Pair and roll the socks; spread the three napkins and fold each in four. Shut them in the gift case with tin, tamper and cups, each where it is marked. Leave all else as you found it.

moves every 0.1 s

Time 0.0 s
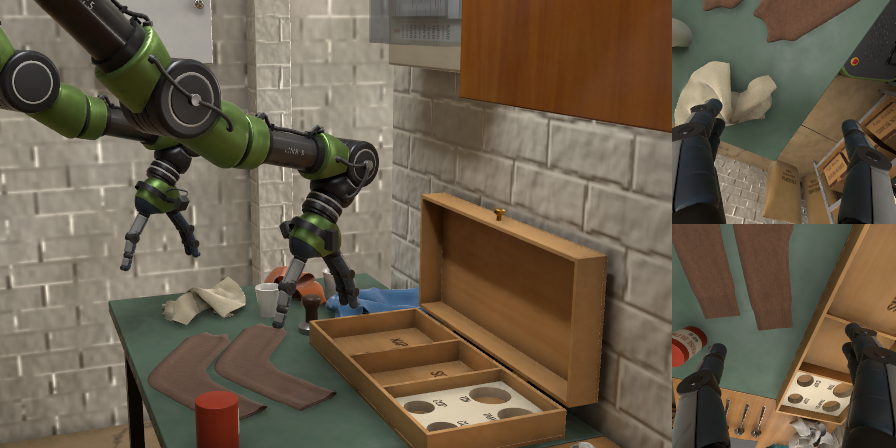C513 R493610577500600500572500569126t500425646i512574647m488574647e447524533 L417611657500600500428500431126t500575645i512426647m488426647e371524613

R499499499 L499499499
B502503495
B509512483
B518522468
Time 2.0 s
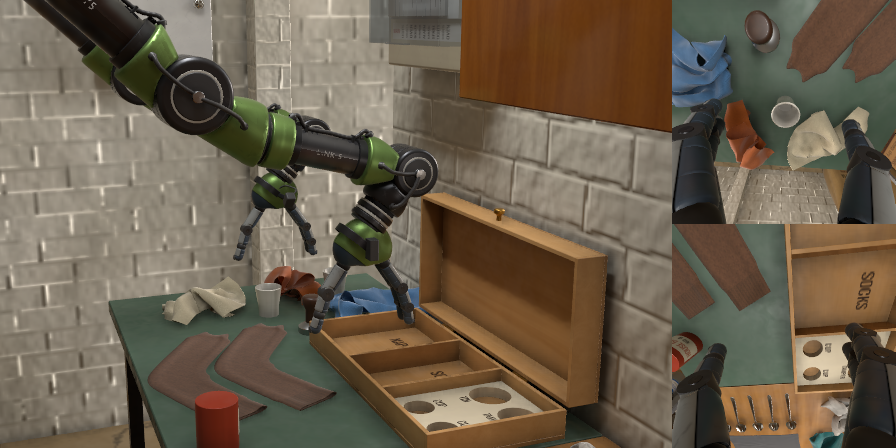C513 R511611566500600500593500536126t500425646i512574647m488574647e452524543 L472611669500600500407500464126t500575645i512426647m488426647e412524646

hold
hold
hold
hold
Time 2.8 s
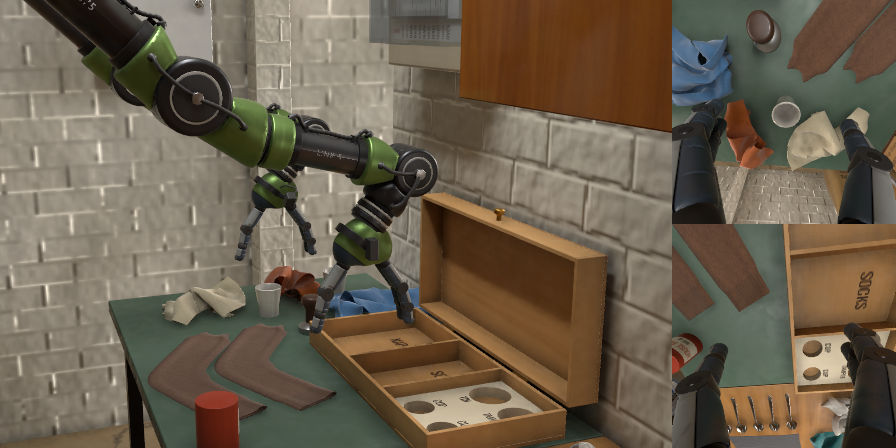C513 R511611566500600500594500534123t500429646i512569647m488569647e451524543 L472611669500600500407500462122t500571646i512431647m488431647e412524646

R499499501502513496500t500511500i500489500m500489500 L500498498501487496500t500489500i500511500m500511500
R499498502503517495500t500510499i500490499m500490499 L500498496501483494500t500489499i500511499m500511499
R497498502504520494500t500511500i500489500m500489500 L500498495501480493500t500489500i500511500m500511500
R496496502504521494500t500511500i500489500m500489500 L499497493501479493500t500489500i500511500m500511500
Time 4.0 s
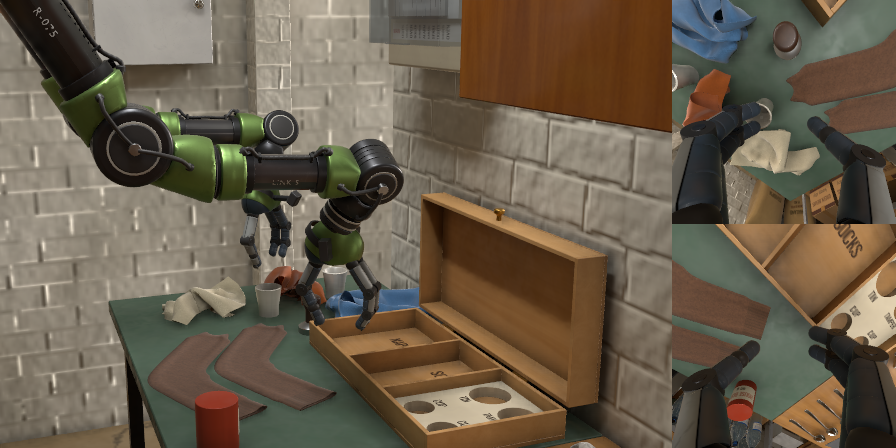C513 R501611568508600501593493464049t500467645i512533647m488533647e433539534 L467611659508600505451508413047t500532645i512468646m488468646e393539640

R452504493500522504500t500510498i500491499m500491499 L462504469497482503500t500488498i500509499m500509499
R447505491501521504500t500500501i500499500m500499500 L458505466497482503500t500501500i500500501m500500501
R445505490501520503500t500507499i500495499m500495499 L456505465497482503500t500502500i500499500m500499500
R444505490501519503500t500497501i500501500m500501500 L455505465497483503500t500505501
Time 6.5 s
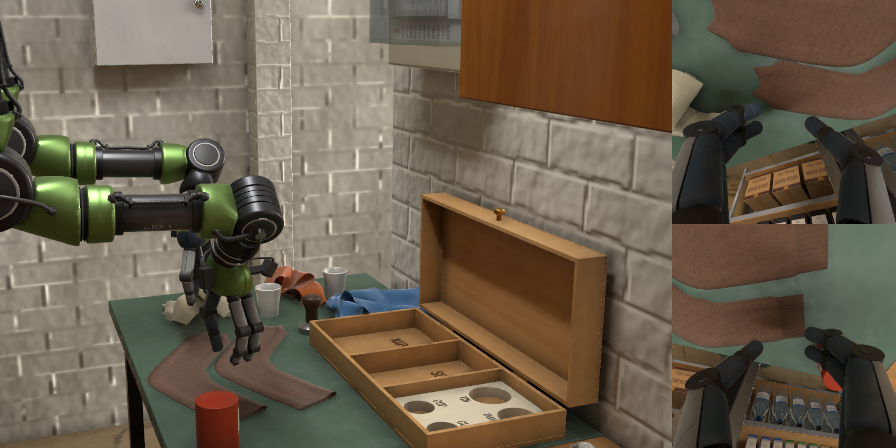C513 R461622562500600500567500426045t500468646i512530646m488530646e393551520 L438623634500600500485500401046t500532645i512469646m488469646e359551625

R496537502500497500500 L507536499500505499500
R497537501500497500500 L504537499500505499500
R497536501 L502536499500504499500
R498531500 L500531499500503500500
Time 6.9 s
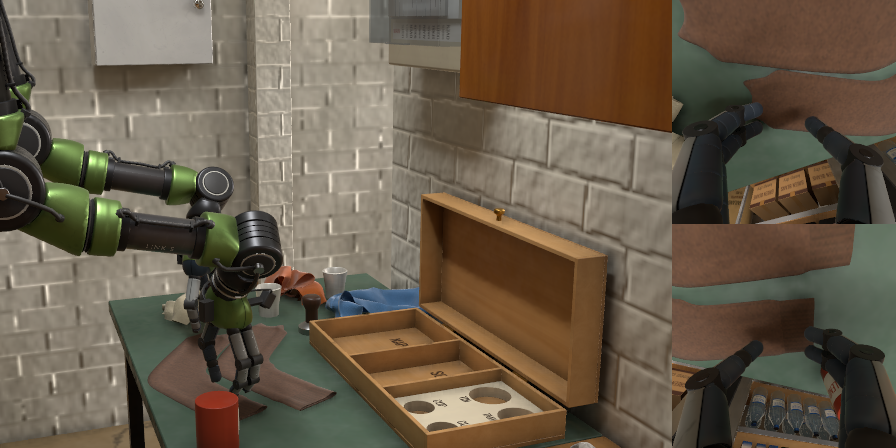C513 R460635563499600499569500428045t500468646i512530646m488530646e396551522 L440635633500600500480500402046t500532645i512469646m488469646e365550627

R498525500501499499500 L499524500
R499516500 L499516500
R499510500 L499510500
R499506500 L499507500
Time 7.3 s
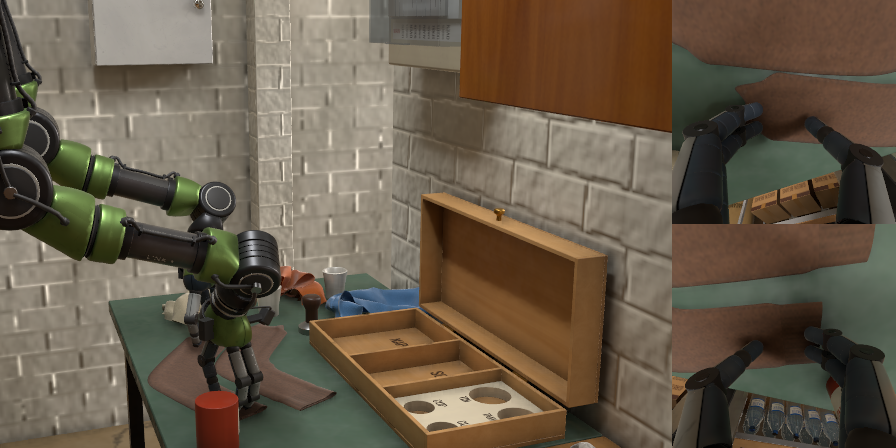C513 R460641563500600500570500428045t500468646i512530646m488530646e398551522 L440641633500600500479500402046t500532645i512469646m488469646e368549628

R499504500 L499505500
hold
R499501499
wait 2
R499500500
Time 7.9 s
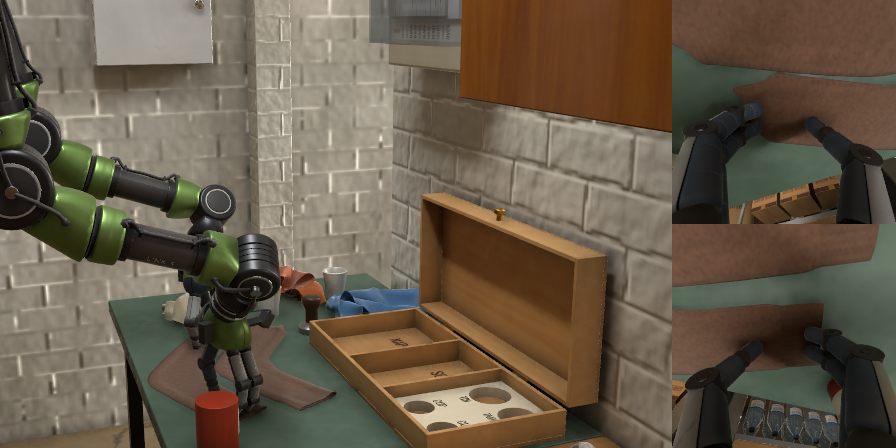C513 R460642563500600500570500428045t500468646i512530646m488530646e398551522 L440642634500600500479500402046t500532645i512469646m488469646e369549628

Rt500504500i500497501m500497501 Lt500496500i500504500m500504500
R499501500t500505500i500496501m500496501 L499501499t500495500m500505500
Rt500505500i500495500m500495500 Li500505500
Rt500505500i500494500m500494500 Lt500495500i500505500m500505500
R499502500t500505500i500494500m500494500 L499501500t500495500m500504500
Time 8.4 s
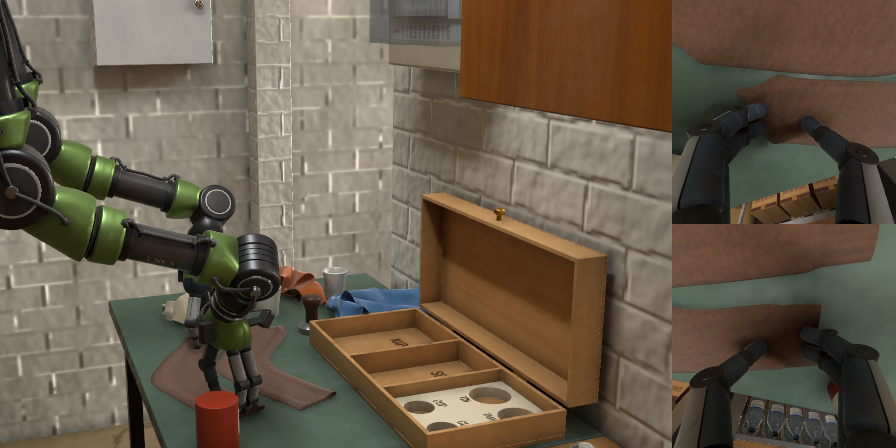C513 R460642563500600500570500428036t500473646i512526647m488526647e398551522 L440642633500600500479500402037t500527645i512474646m488474646e369549628

Rt500505500i500495500m500495500 Lt500495500i500504500m500504500
Rt500505500i500495500m500495500 Lt500495500i500504500m500504500
Rt500505500i500495500m500495500 Lt500495500i500504500m500504500
Rt500505500i500495500m500495500 Lt500495500i500504500m500504500
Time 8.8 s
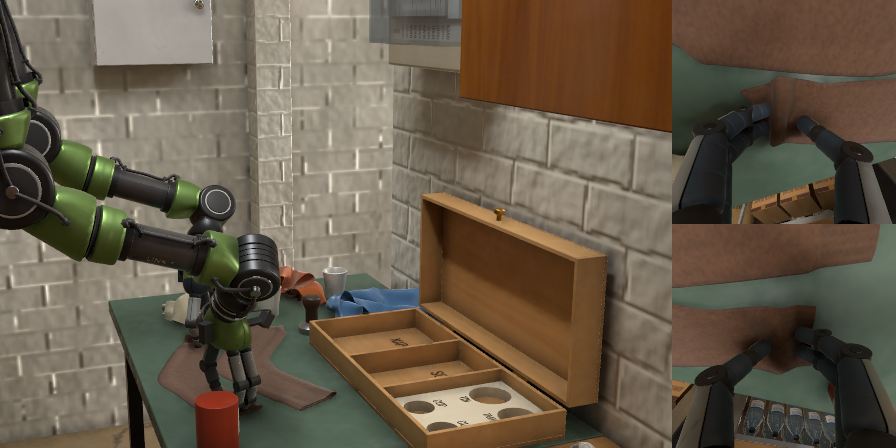C513 R460642563500600500570500428026t500477646i512520647m488520647e398551523 L440642633500600500479500402027t500522646i512478646m488478646e369549628

Rt500506500i500495500m500495500 Lt500495500i500504500m500504500
Rt500506500i500495500m500495500 Lt500495500i500504501m500504501
Rt500506500i500495500m500495500 Lt500495500i500504501m500504501
Rt500506500i500495500m500495500 Lt500494500i500504500m500505500
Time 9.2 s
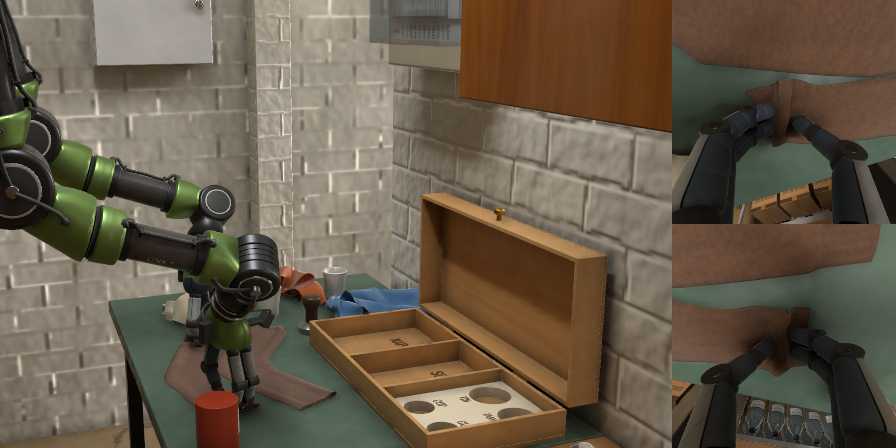C513 R460642563500600500570500428015t500482646i512515647m488515647e398551523 L440642633500600500479500402019t500518646i512482647m488482647e369549628

Rt500506500i500495500m500495500 Lt500494500i500505500m500506500
Rt500501500i500495500m500495500 Lt500494500i500505500m500506500
Ri500495500m500495500 Lt500493499i500505500m500505500
Ri500495500m500495500 Lt500493499i500505500m500506500
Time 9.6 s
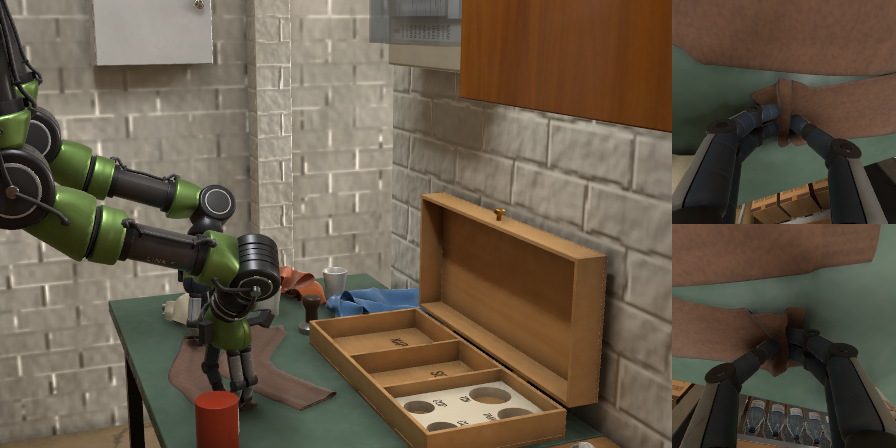C513 R460642563500600501570500428007t500485646i512509647m488509647e398551523 L440642633500600500479500402008t500513646i512487647m488488647e369549628

Ri500495500m500495500 Lt500498499i500505500m500506500
Ri500495500m500495500 Li500505500m500505500
Ri500494500m500495500 Li500505500m500506500
Ri500494500m500495500 Li500505500m500506500
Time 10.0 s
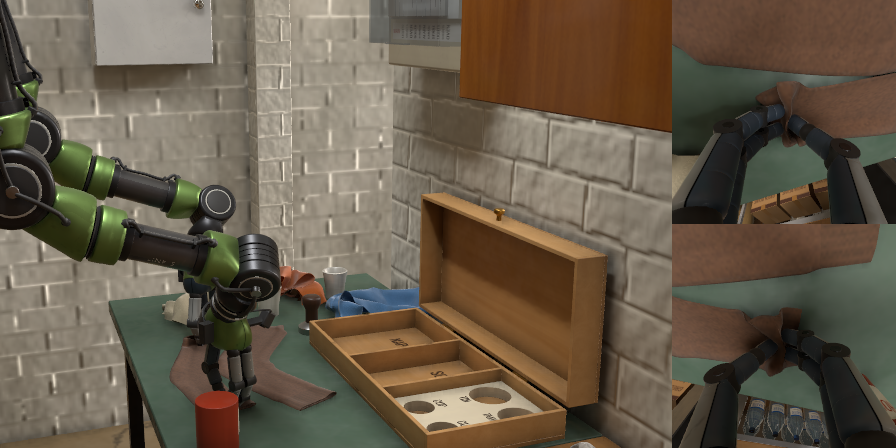C513 R460642563500600500570500428003t500484646i512504647m488504647e398551523 L440642633500600500479500402002t500512646i512493647m488494647e369549628

Rt500511496i500493497m500494497 Li500505500m500506500
Rt500520491i500488493m500487493 Li500506500
Rt500527486i500483489m500483489 Lt500494498i500504498m500504498
Ri500484491m500483491 Lt500484493i500510494m500511494
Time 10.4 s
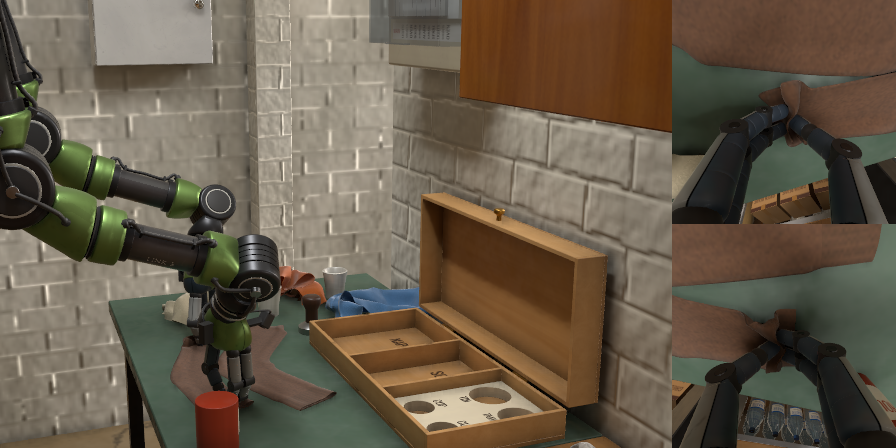C513 R460642563500600500570500428000t500487645i512500645m488501646e398551523 L440642634500600500479500402000t500514646i512496647m488498647e369549628

Rt500524488i500485491m500484491 Lt500475487i500516490m500517490
Lt500474486i500518490m500519489
hold
Rt500523488
Lm500518490
R499499499 L499499499
R498494500 L498495497
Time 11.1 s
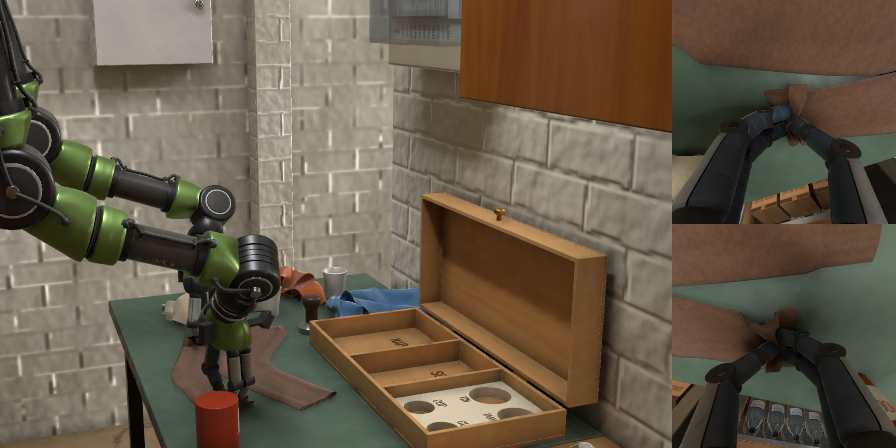C513 R460642563500600500570500428000t500488644i512500645m488501646e398551523 L440642633500600500479500402000t500512645i512498645m488499646e369549628

R496488502 L497488495
R495479505 L497479492
R494473508 L497472491
R495468508 L499468493
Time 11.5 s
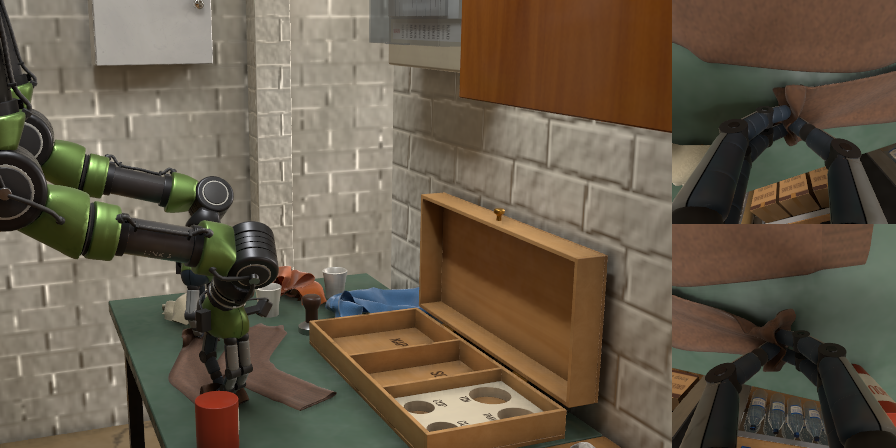C513 R459637564500600500570500428000t500488644i512500645m488501646e395551522 L439636631500600500479500402000t500512645i512498645m488499646e365550627

R498468508 L501468496
R504468508 L506469500
R511471510 L511471504
R517476511 L517476507
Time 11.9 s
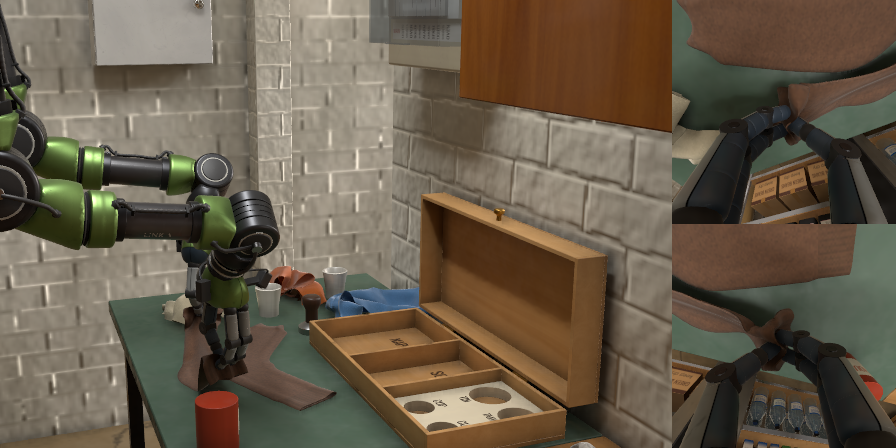C513 R460626567500600500570500428000t500488644i512500645m488501646e394551521 L441626631500600500479500402000t500512645i512498645m488499646e364550626

R522482513 L522482510
R526489514 L525490513
R527495513 L525495514
R523499511 L521499512
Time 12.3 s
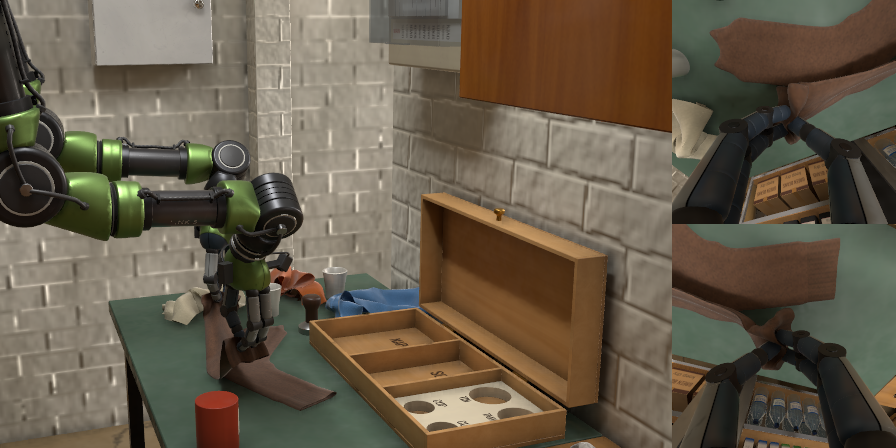C513 R468621572500600500570500428000t500488644i512500645m488501646e402550525 L449622635500600500479500402000t500512645i512498645m488499646e371549629

R517500508 L516500509
R509500505 L509500505
hold
R500500500
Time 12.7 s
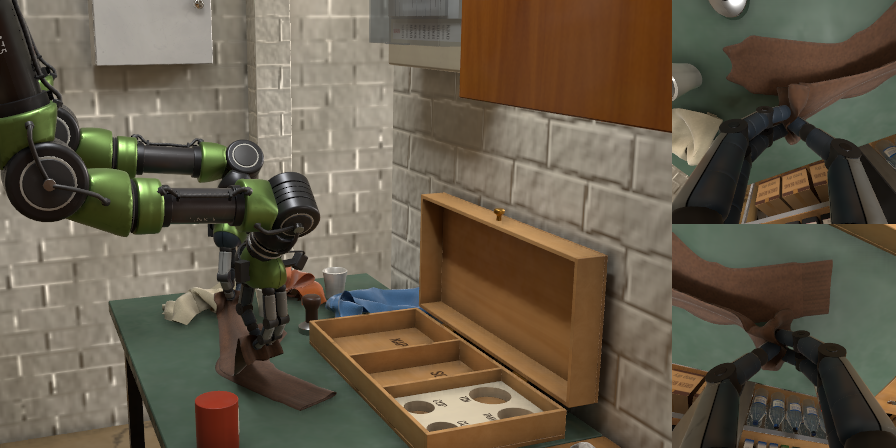C513 R473622574500600500570500428000t500488644i512500645m488501646e407549527 L454622637500600500479500402000t500512645i512498645m488499646e376547630

hold
hold
hold
hold
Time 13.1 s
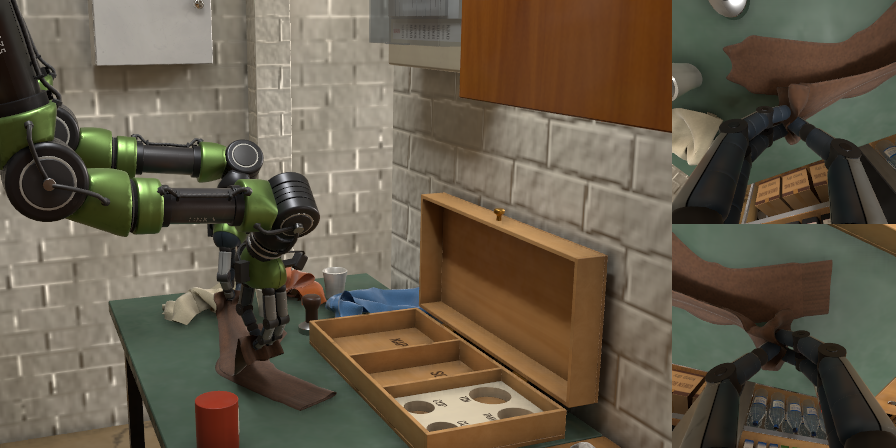C513 R473622574500600500570500428000t500488644i512500645m488501646e407549527 L454622637500600500479500402000t500512645i512498645m488499646e376547630

hold
R500499500 L499500500
hold
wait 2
R502502500 L502502501
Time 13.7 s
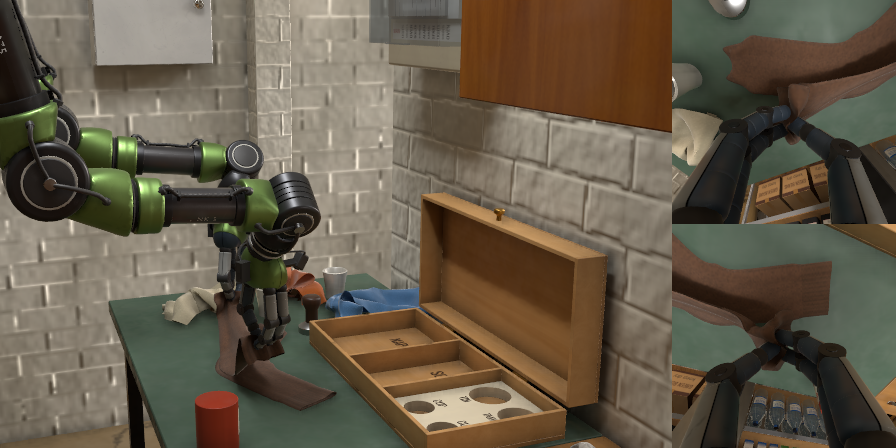C513 R473622574500600500570500428000t500488644i512500645m488501646e407549527 L454622637500600500479500402000t500512645i512498645m488499646e376547630

R505505501 L505505503
R509509503 L509509505
R512513504 L512512506
R514515504 L513514506
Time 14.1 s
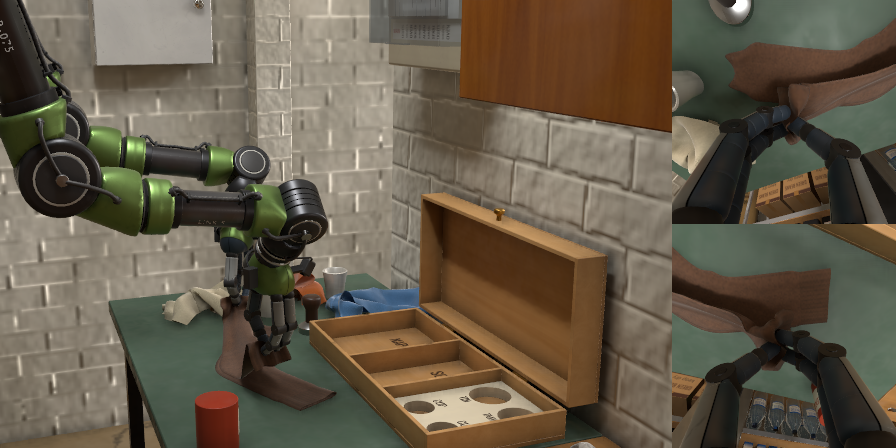C513 R476625575500600500570500428000t500488644i512500645m488501646e411548529 L457625639500600500479500402000t500512645i512498645m488499646e380546632

R515516504 L514515506
R513517504 L513516506
R512517504 L512517506
R511517503 L510518505
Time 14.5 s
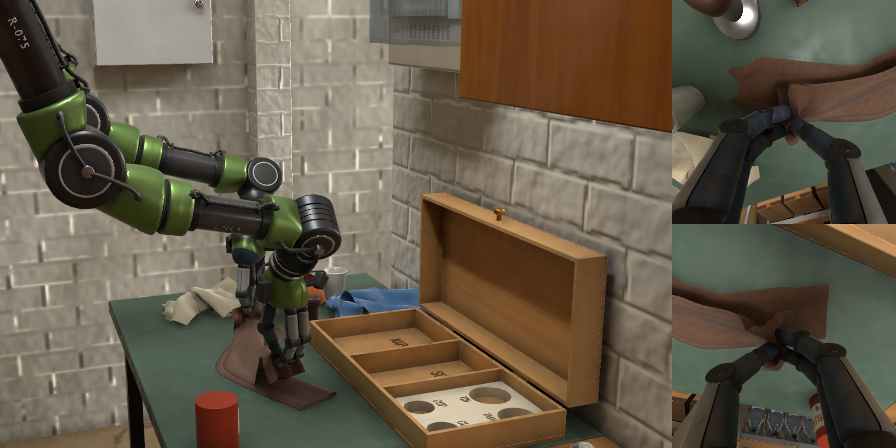C513 R481631577500600500570500428000t500488644i512500645m488501646e418546531 L462631641499600500479500402000t500512645i512498645m488499646e388543634

R510518503 L509519504
R508520503 L508520503
R506520503 L506520501
R502517503 L504517499
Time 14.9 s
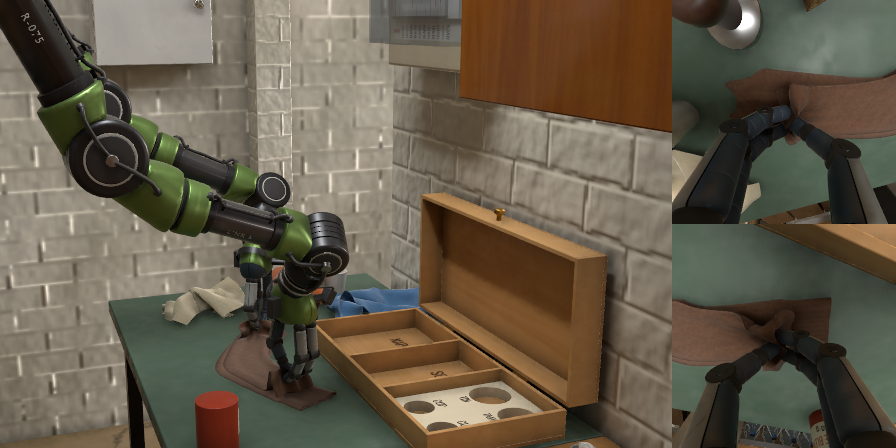C513 R484638578500600500570500428000t500488644i512500645m488501646e425543534 L465639642500600500479500402000t500512645i512498645m488499646e397537637

R500513502 L502513498
R499508501
L499502499
hold
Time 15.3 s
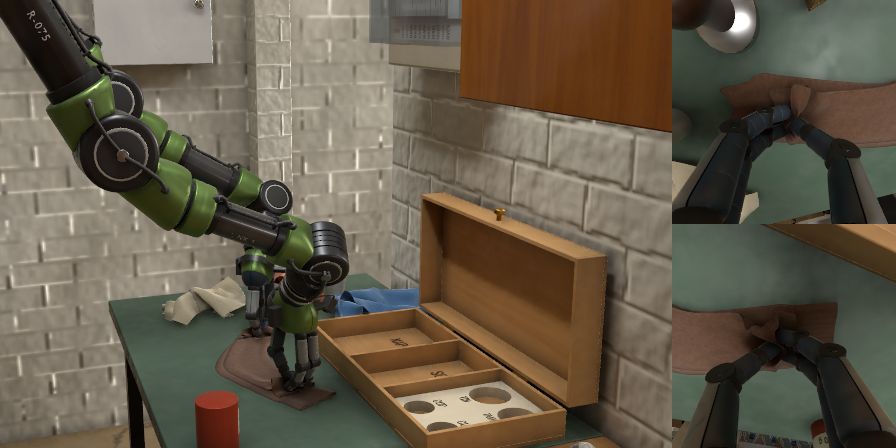C513 R484641578500600500570500428000t500488644i512500645m488501646e428542536 L465641642500600500479500402000t500512645i512498645m488499646e402534638

R499499500
hold
hold
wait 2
L498498499
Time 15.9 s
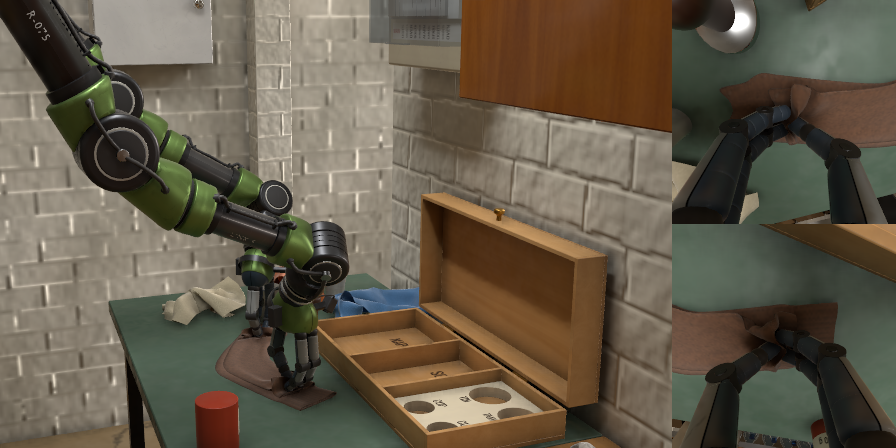C513 R484641578500600500570500428000t500488644i512500645m488501646e428542536 L465641642500600500479500402000t500512645i512498645m488499646e402534638

hold
hold
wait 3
R500501499t500522489i500486492m500485492 L498500501t500477488i500515492m500517491
R501502498t500511494i500498497m500497496 L498501502t500488494i500503497m500505496
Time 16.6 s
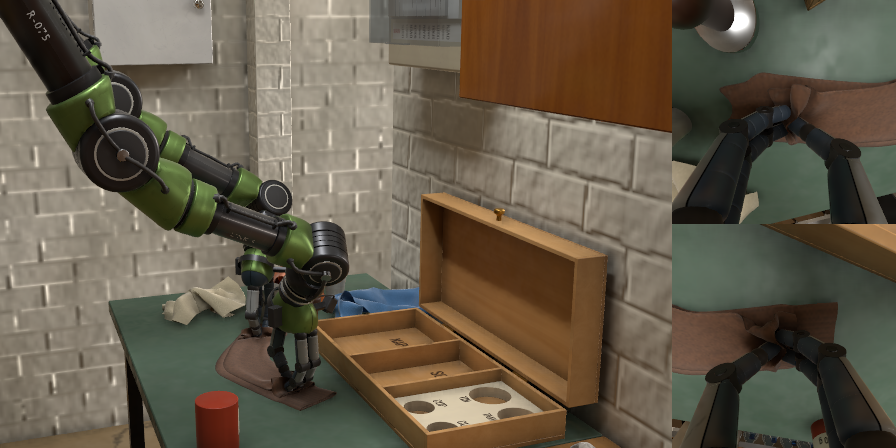C513 R484641578500600500570500428000t500488644i512500645m488501646e428541536 L465641642500600500479500402000t500512645i512498645m488499646e402534638

R501502497t500492500i500518501m500517501 L499501503t500508499i500483501m500484500
R501501497t500480501i500529501m500525501 L500501503t500520500i500477501m500472500
R501500497t500476502i500529502m500524502 L500500503t500524501i500470502m500472501
R502500497t500478501i500528500m500527500 L499499503t500522501i500473500m500473500
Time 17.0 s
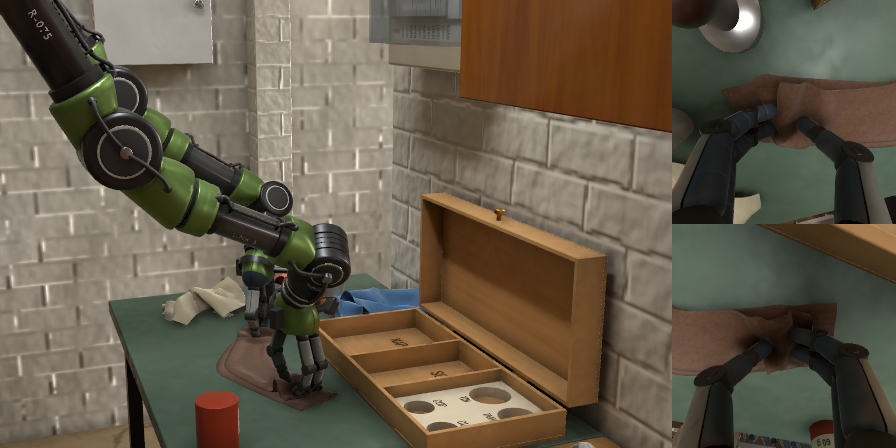C513 R485642578500600500570500428029t500474645i512521646m488520646e429541536 L465642643500600500479500402030t500526645i512480646m488479646e404532640

R502500497t500485500i500521500m500522499 L499499503t500515500i500478499m500479499
R501500497t500490500i500516499m500519499 L499499503t500510500i500484499m500484499
R501500497t500496500i500506500m500507500 L500499503t500504500i500494500m500494500
R501500497t500509499i500491500m500490500 L499499503t500491499i500509500m500509500
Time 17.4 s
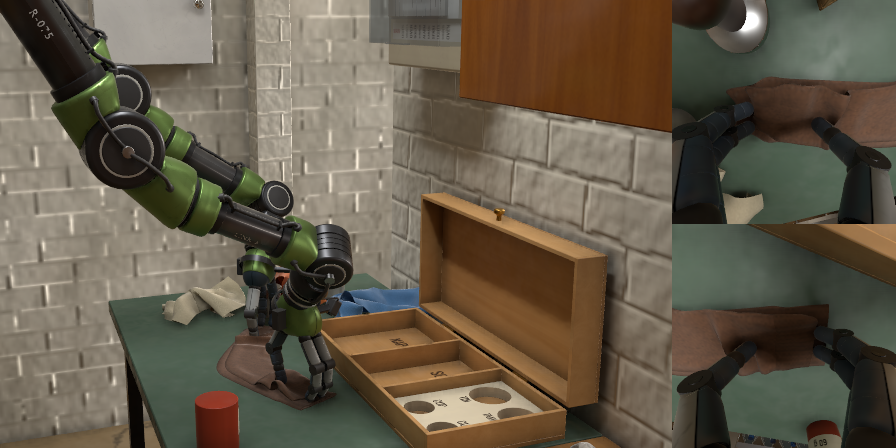C513 R486642577500600500570500428064t500460645i512541645m488541645e430541536 L466642644500600500479500402064t500540645i512459645m488460645e406531641

R501500497t500520497i500481499m500479499 L499499503t500479497i500520499m500520499
R501499497t500528493i500475496m500474496 L499498503t500471493i500525496m500525496
R501499497t500522494 L499498503
R502499497t500511497i500489498m500489498 L499498503t500489497i500511498m500511498
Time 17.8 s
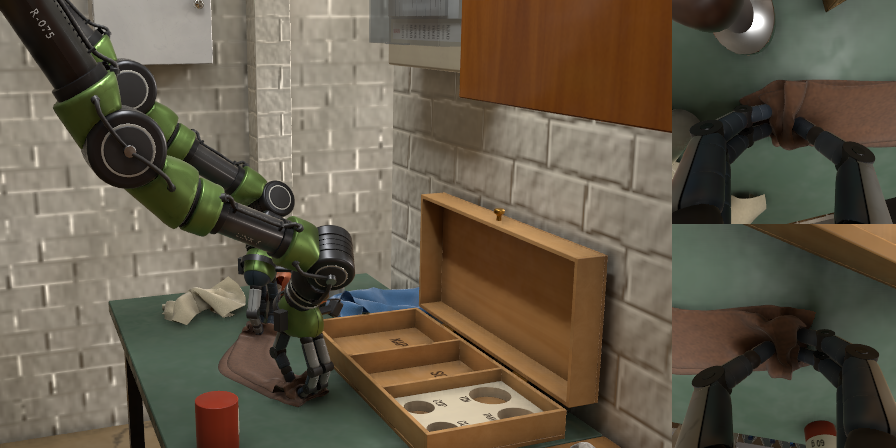C513 R487642576500600500570500428016t500485640i512519643m488517643e431540536 L466642645500600500479500402015t500514640i512482643m488482643e408529642

R502499497t500501502i500497501m500496501 Lt500500502i500503501m500503501
R502499497t500496504i500500503m500500503 L499498502t500504504i500500503m500500503
Rt500495504i500502503 Lt500505504i500498503m500498503
Rm500502502 L498498501t500504503
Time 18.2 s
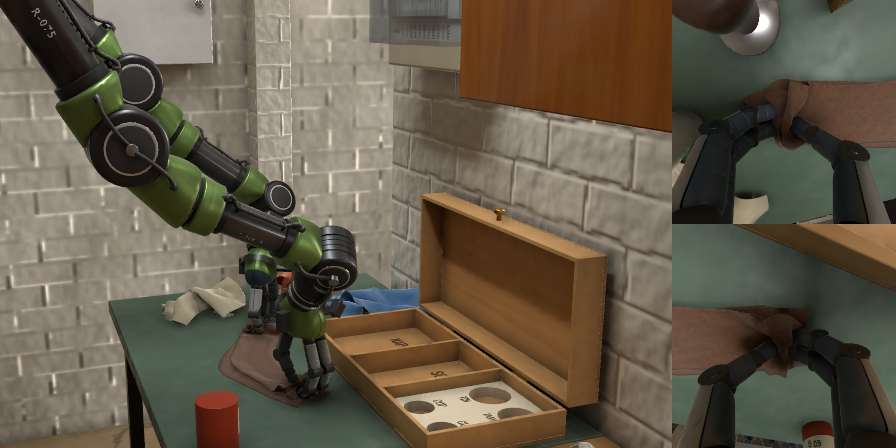C513 R488642575500600500570500428014t500484643i512517645m488514645e431540536 L466642646500600500479500402014t500515642i512484645m488485645e410527643

Rt500498502m500501501 Le498502500
Le497503499
Rt500498501 Lt500502501m500499501e497503499
Li500499501e500500500
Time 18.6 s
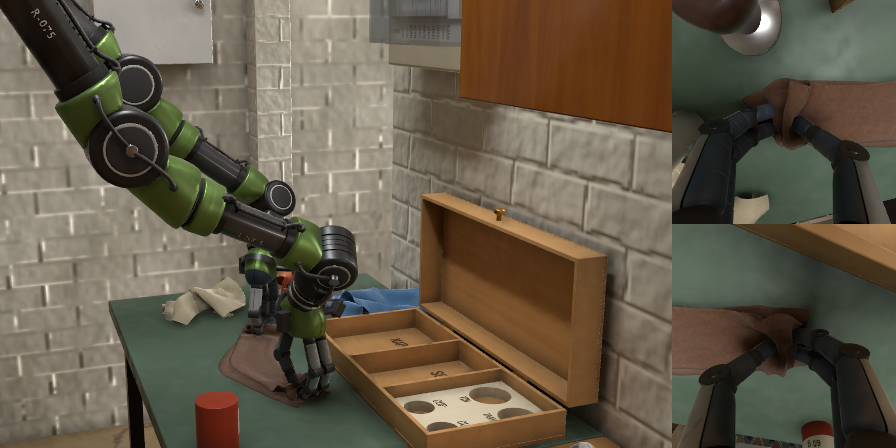C513 R488642575500600500570500428017t500483644i512518646m488515646e431540536 L466642646500600500479500402017t500517644i512483646m488484646e410527643

Lt500502501e501499500
Ri500501501 Le501498500
Rm500501501 Le501498500
Le501498500
Rt500498501 L498498499
R499498500
L498497499
R499497500 L498496499
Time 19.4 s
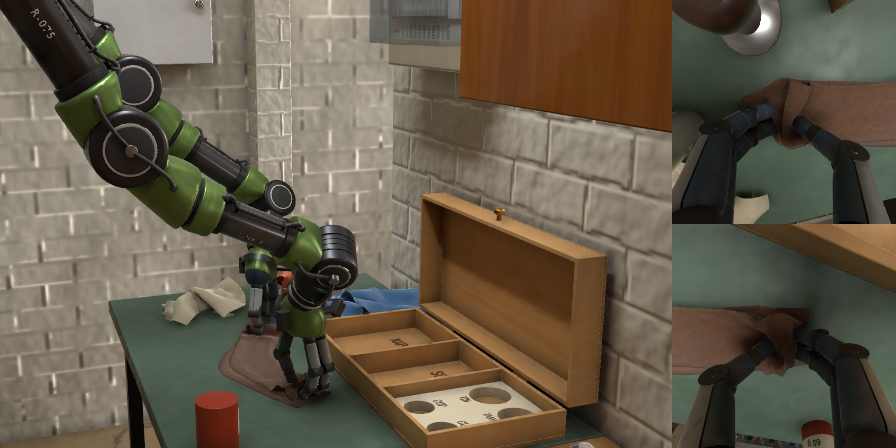C513 R488642575500600500570500428019t500481645i512519647m488516647e431540535 L466642646500600500479500402019t500518645i512482646m488483646e409528643

hold
R499497499 L498496500
R499497499 L498496500
R499496499 L498495500
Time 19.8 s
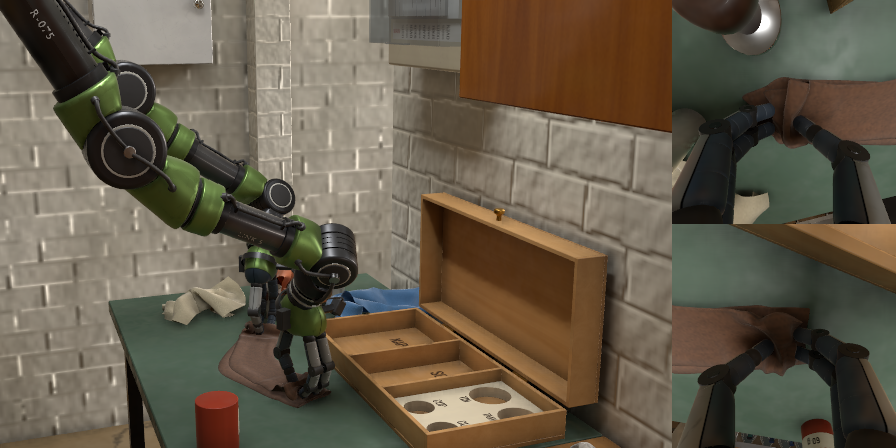C513 R488641575500600500570500428020t500480645i512519647m488516647e431541535 L466641646500600500479500402019t500519645i512482647m488483646e407530642

R499494500 L498493499
R499489500 L498488499t500504500i500496500m500495500
R498484499 L498482498t500513500i500488500m500487500
R499478497 L496469495t500513500i500487500m500486500
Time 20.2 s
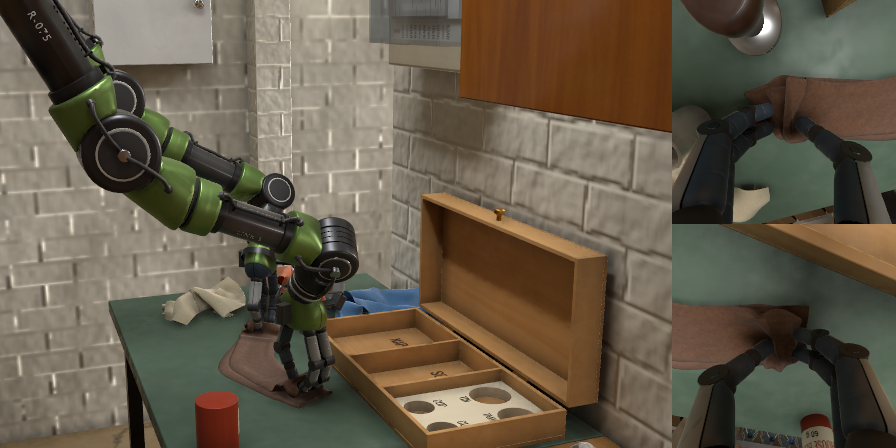C513 R488638575500600500570500428020t500480645i512519647m488516647e428542534 L466638646500600500479500402027t500523645i512478647m488479646e401535640

R501474495 L494458491
R501471494t500494500i500506500m500509500 L491449487
R502470494t500487500i500513500m500516500 L491446486
R501477495 L493459489
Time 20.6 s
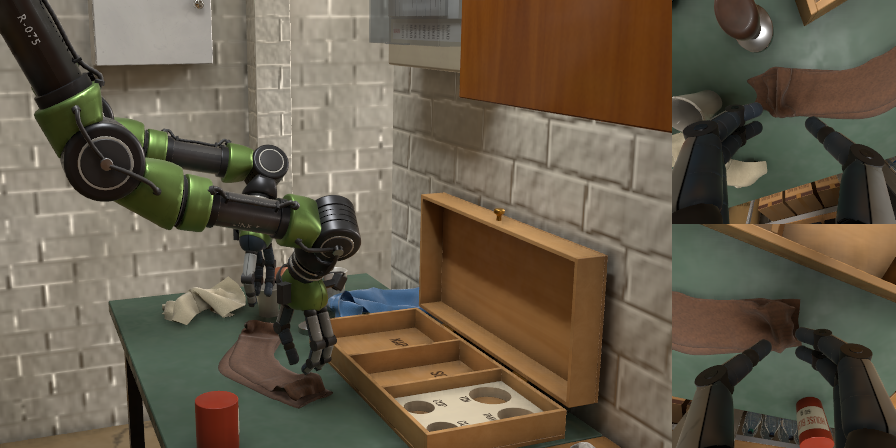C513 R488629573500600500570500428031t500475645i512523647m488523647e424544532 L464623643500600500479500402047t500532645i512469647m488469646e388543635

Ri500509500 L496477494
hold
hold
hold
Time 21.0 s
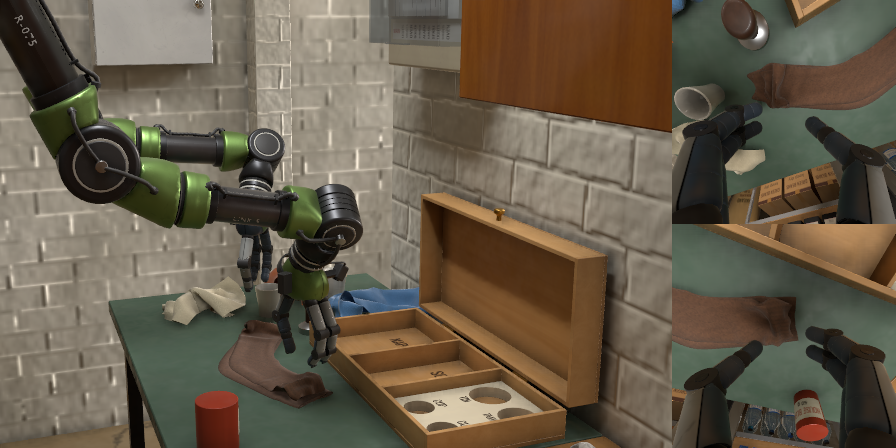C513 R489626573500600500570500428047t500467645i512532647m488532647e423544532 L463617641500600500479500402047t500533645i512468647m488468646e386544634

hold
hold
hold
R498499500 L499499499
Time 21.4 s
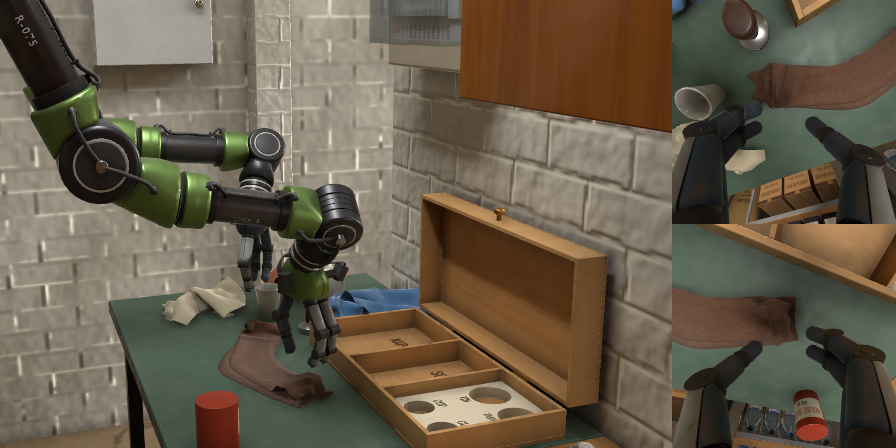C513 R489626573500600500570500428048t500467645i512532647m488532647e423544532 L463617641500600500479500402047t500533645i512468647m488468646e386544634

hold
hold
hold
R504495493500504500500 L499498501i500501500
R510492486500508500500 L500496503t500494499i500505499m500505499
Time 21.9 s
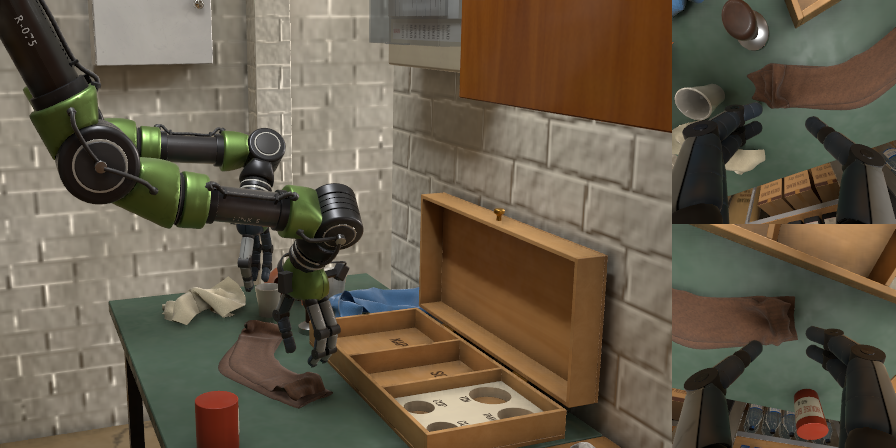C513 R489625572500600500568500427048t500467645i512532647m488532647e423545531 L463617641500600500479500402047t500533645i512469647m488468646e386544634

R519486476500514500500 L501493506499499500500t500497500i500503500m500503500
R525483468500518500500 L503491507t500494499i500505499m500504499
R529480463500521500500 L503491508499499500500t500486497i500511498m500511498
R531479462500522500500 L503491508499499500500t500498500i500502500m500501500
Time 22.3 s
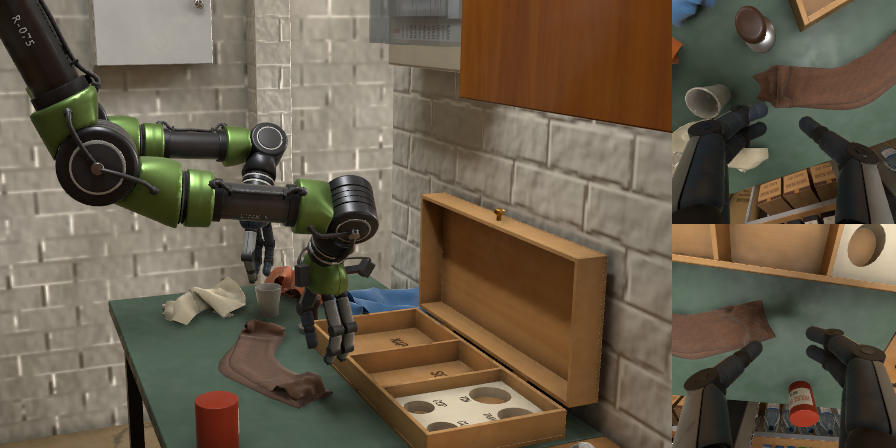C513 R498620561500600500551500414048t500467645i512532647m488532647e424544528 L465614644500600499480499402029t500522643i512477645m488476645e387543635

R531479462500522500500 L502490509498499500500t500493499i500506499m500506499
R531479463499521500500 L502490509t500507502i500495501m500496501
R526482468499518499500 L502491508i500496501m500497501
R519486475499515499500 L502494505
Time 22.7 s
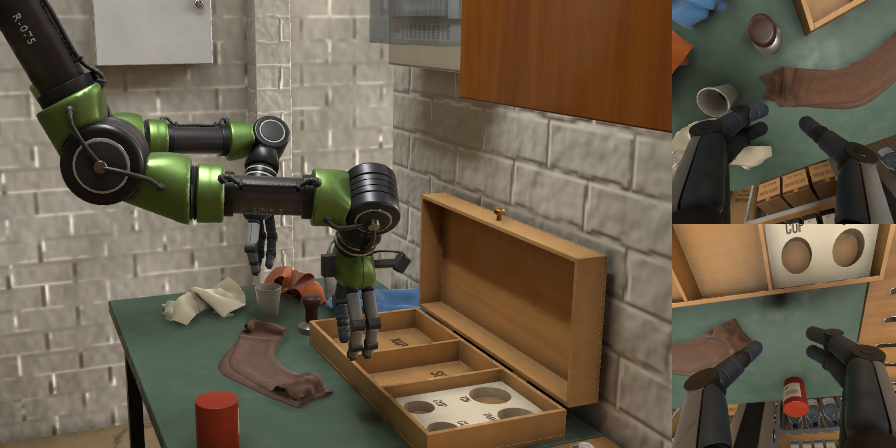C513 R508613549500600500530500405048t500467645i512532647m488532647e428543524 L466611647500600497481497402035t500526645i512474646m488474646e388542636

R511491484 L500496503t500503501m500498501
R505495492500504500500
hold
hold
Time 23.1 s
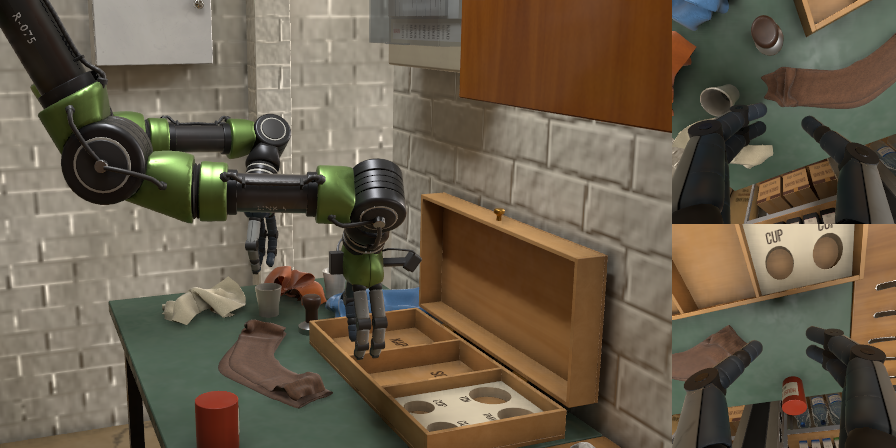C513 R510612546500600500524500403048t500467645i512532647m488532647e429543522 L466611647500600497481497402038t500528646i512473646m488473647e389542637

hold
hold
hold
R499499501
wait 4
L499501500
Re501505500 L499504500e504503502
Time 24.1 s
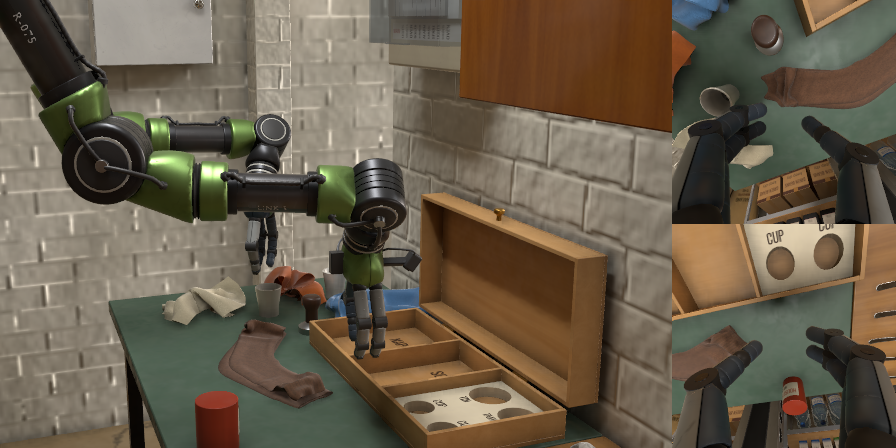C513 R510612547500600500524500403048t500467645i512532647m488532647e429543523 L466611647500600497481497402038t500528646i512473646m488473647e389542637

Re500509500 L499508500e504507502
R499498500e500515500 L499512500e503513502
Re500518500 L499516500e503516501
Re500521500 L499519500e503519501
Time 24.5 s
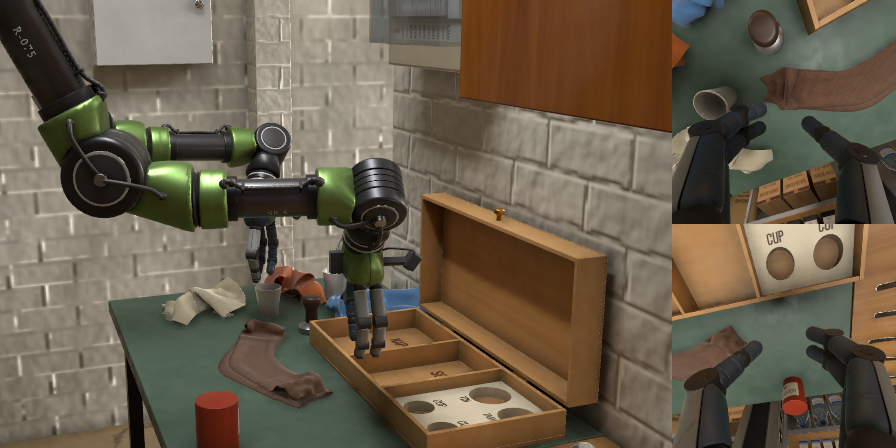C513 R510612547500600500524500403048t500467645i512532647m488532647e429547522 L466616647499600497481497402038t500528646i512473646m488473647e389546637

Re500523500 L499522500e503522501
Re501525500 L499523500e503523501
Re501525500 L499525500e503524501
R499499500e502525500 L499525500e503524501
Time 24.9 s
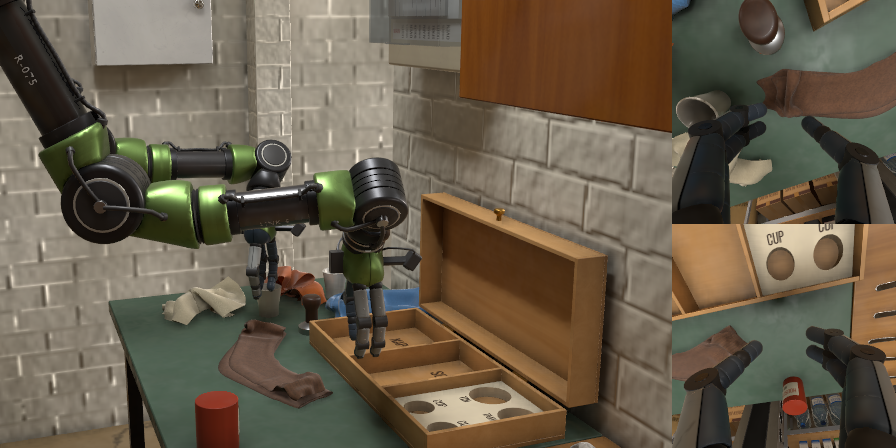C513 R510612547500600500524500403048t500467645i512532647m488532647e428555522 L466624647500600497481497402038t500528646i512473646m488473647e389554637

Re503525500 L499525500e503524501
R499500500e503525501 L499524500e503525501
Re504523501 L499522500e503523501
Re504520501 L499519500e502520501
